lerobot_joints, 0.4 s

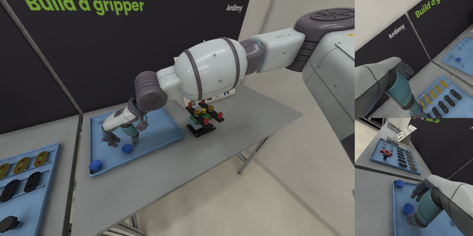R joints 137 34 -108 124 78 -37 27, 563 104 67, 2 6 -100, 32 95 6, 50, tips 21 23 154, 34 93 155, 9 93 154. L joints 45 81 36 116 88 -104 21, 506 547 357, 0 0 -100, -100 0 0, 119, tips 21 14 152, 30 -130 154, 6 -130 154. Torso joints 368. Base. Head -15 42. Camera 237 -21 445, 72 -19 -67, -26 -97 0
{"right_j1.pos": 137.2, "right_j2.pos": 34.1, "right_j3.pos": -108.0, "right_j4.pos": 124.4, "right_j5.pos": 78.0, "right_j6.pos": -37.1, "right_j7.pos": 26.6, "right_grip.pos": 42, "right_thumb_x.pos": 21.2, "right_thumb_y.pos": 22.7, "right_thumb_z.pos": 153.5, "right_index_x.pos": 34.0, "right_index_y.pos": 93.1, "right_index_z.pos": 154.8, "right_middle_x.pos": 9.2, "right_middle_y.pos": 93.1, "right_middle_z.pos": 154.4, "left_j1.pos": 45.1, "left_j2.pos": 80.9, "left_j3.pos": 36.2, "left_j4.pos": 115.8, "left_j5.pos": 87.6, "left_j6.pos": -104.3, "left_j7.pos": 20.9, "left_grip.pos": 100, "left_thumb_x.pos": 21.4, "left_thumb_y.pos": 13.5, "left_thumb_z.pos": 151.9, "left_index_x.pos": 29.9, "left_index_y.pos": -129.6, "left_index_z.pos": 153.6, "left_middle_x.pos": 5.7, "left_middle_y.pos": -130.1, "left_middle_z.pos": 154.5, "t1.pos": 368.3, "forward.pos": 0.0, "left.pos": 0.0, "turn_left.pos": 0.0, "pan.pos": -14.9, "tilt.pos": 41.7}

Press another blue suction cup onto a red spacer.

{"right_j1.pos": 137.0, "right_j2.pos": 34.2, "right_j3.pos": -108.0, "right_j4.pos": 124.4, "right_j5.pos": 77.6, "right_j6.pos": -37.0, "right_j7.pos": 26.7, "right_grip.pos": 42, "right_thumb_x.pos": 21.1, "right_thumb_y.pos": 22.6, "right_thumb_z.pos": 153.7, "right_index_x.pos": 34.0, "right_index_y.pos": 93.2, "right_index_z.pos": 154.8, "right_middle_x.pos": 9.2, "right_middle_y.pos": 93.1, "right_middle_z.pos": 154.4, "left_j1.pos": 45.1, "left_j2.pos": 80.9, "left_j3.pos": 36.2, "left_j4.pos": 115.8, "left_j5.pos": 87.6, "left_j6.pos": -104.3, "left_j7.pos": 20.9, "left_grip.pos": 100, "left_thumb_x.pos": 21.4, "left_thumb_y.pos": 13.5, "left_thumb_z.pos": 151.9, "left_index_x.pos": 29.9, "left_index_y.pos": -129.6, "left_index_z.pos": 153.6, "left_middle_x.pos": 5.7, "left_middle_y.pos": -130.1, "left_middle_z.pos": 154.5, "t1.pos": 368.3, "forward.pos": 0.0, "left.pos": 0.1, "turn_left.pos": 0.0, "pan.pos": -14.8, "tilt.pos": 41.7}
